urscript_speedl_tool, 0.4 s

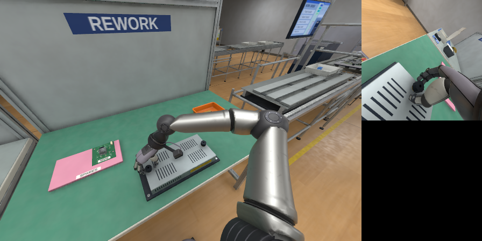R -125 442 247, 1 100 0, -89 1 -45, 33, tips 13 16 104, 20 62 105, 5 62 105, -8 34 55. Base. Camera 1306, 0 63 77, 100 0 0

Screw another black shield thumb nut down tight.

speedl(in_tool([-0.001, -0.001, 0.000, -0.01, 0.01, -2.08]), a=5)
rq_move(150)
set_thumb([0.000, 0.000, 0.000])
set_index([0.000, 0.000, 0.000])
set_middle([0.000, 0.000, 0.000])
set_ring([0.000, 0.000, 0.000])
set_base([0.000, 0.000, 0.000])
